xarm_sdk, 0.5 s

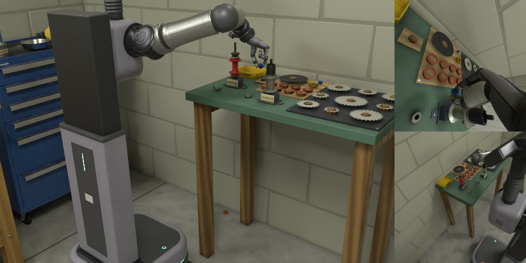R 470 -357 984, -12 -14 -98, 76 -65 0, 5, tips 13 27 104, 13 51 105, 5 38 52, -8 35 47. Base. Camera -960 -1235 1390, 70 60 -38, 64 -77 -3
arm.set_servo_cartesian([470.0, -357.4, 984.5, 179.9, 10.8, 49.8])
arm.set_gripper_position(56)
arm.move_thumb(12.7, 26.5, 103.8)
arm.move_index(13.3, 50.9, 104.8)
arm.move_middle(5.4, 37.9, 52.5)
arm.move_ring(-8.3, 35.4, 47.4)
base.move(0.0, 0.0, 0.0)

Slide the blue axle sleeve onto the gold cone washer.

arm.set_servo_cartesian([480.0, -308.6, 1045.8, 180.2, -12.1, 48.8])
arm.set_gripper_position(0)
arm.move_thumb(13.7, 37.3, 100.5)
arm.move_index(14.9, 40.6, 101.1)
arm.move_middle(5.4, 38.0, 52.4)
arm.move_ring(-8.3, 35.5, 47.3)
base.move(0.0, 0.1, 0.0)
